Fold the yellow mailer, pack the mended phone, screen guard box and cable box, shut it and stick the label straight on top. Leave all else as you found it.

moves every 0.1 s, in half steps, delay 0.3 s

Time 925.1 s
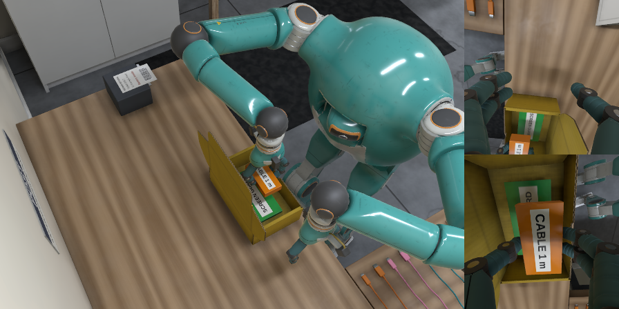C557 R525772410500600499588501548047t500468645i512532647m488532646e477709467 L550759355500600500419499441078t500548646i512453646m488453647e620713336

R491534497
R496524499e500508498
R500520500e501504496
R500518500
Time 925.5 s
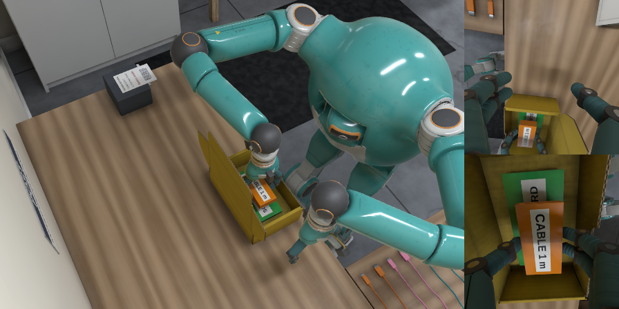C557 R523783407500600500588500548047t500468645i512532647m488532646e477716466 L550759355500600500419499441078t500548646i512453646m488453647e620713336

hold
R500502500
hold
hold
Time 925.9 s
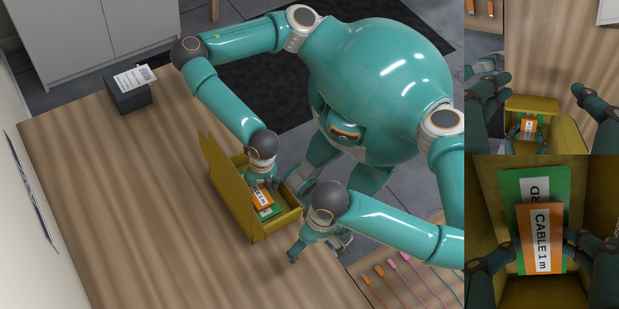C557 R522788407500600499588501548047t500468645i512532647m488532646e477718465 L550759355500600500419500441078t500548646i512453646m488453647e620714336

Rt500508498i500493499m500493499
Rt500503500i500498500m500498500
Rt500499500i500501500m500501500
Rt500498500i500502500m500502500
Rt500497500i500503500m500503500
Rt500496500i500504500m500504500
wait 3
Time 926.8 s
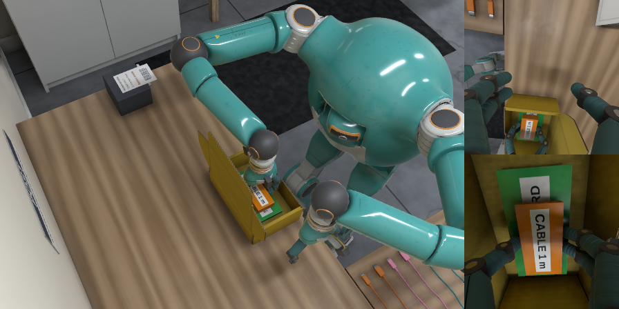C557 R522789407500600499588501548052t500465645i512534647m488534646e477718465 L550759355500600500419500441078t500548646i512453646m488453647e620714336

Rt500499500
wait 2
R502484500
R504468501
R507456503
R511450506
R516442510
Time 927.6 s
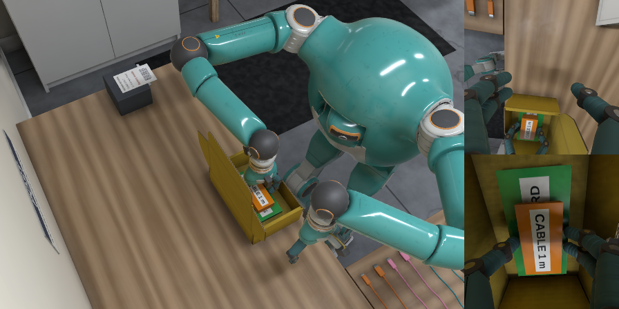C557 R522787407500600499588501548058t500462645i512537647m488537646e477717465 L550759355500600500419500441078t500548646i512453646m488453647e620714336

R520436511
R518444509
R513462508
R507480505
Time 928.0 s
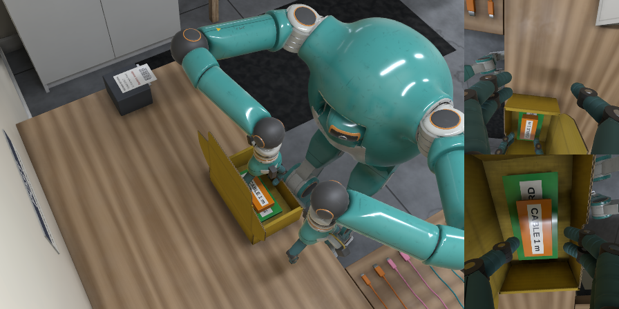C557 R524778408500600499588501548058t500462645i512537647m488537646e477711466 L550759355500600500419500441078t500548646i512453646m488453647e620713336

R502494502
hold
hold
hold
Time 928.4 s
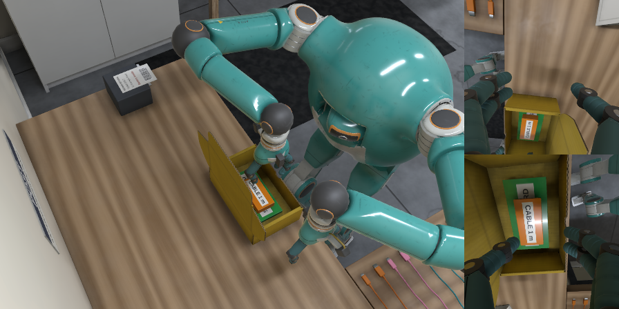C557 R528767410500600499588501548058t500462645i512537647m488537646e479707467 L550759355500600500419499441078t500548646i512453646m488453647e620713336

B499500499
B494505491
B485513478
B475521464
R508496499500500502500 B468527454
B465530450
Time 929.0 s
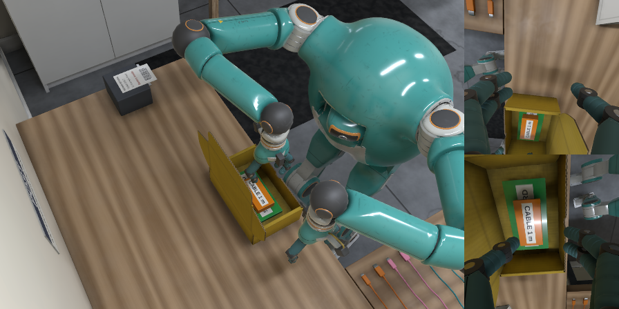C557 R528768411500600499588500547058t500462645i512537647m488537646e480707468 L550759356500600500419500442078t500548646i512453646m488453647e620713336

R500500500 B467529452
B473524459
B481516471
B491507486
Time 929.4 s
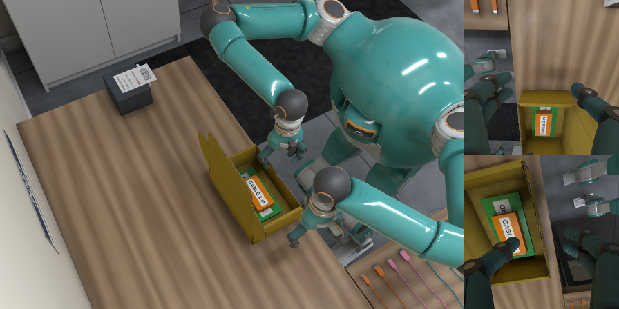C557 R538767422499600500594501535058t500462645i512537647m488537646e497706484 L552759364500600500412500453078t500548646i512453646m488453647e619713335

hold
hold
hold
hold
